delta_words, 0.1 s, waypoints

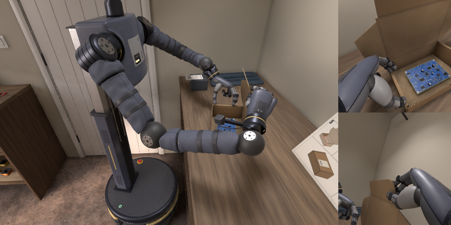R 283 330 591, 24 31 92, 39 -90 20, 0, tips 23 43 123, 26 64 128, 6 46 123, -10 43 56, -22 42 51. L 252 487 811, -8 88 -47, -95 7 30, 71, tips 15 -4 124, 24 -90 125, 6 -91 125, -10 -40 66, -21 -39 60. Base. Camera 1439, -3 55 83, 100 5 0

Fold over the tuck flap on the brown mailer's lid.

R right 3 down 20 away 2 tipnear 4 cw 1 tipright 14t493505498i497484495m500499500r500499500l501499500 L right 1 down 7 near 1 tipaway 0 open 2t496503500i500500500m500501500r500500500l500500499 B500500501
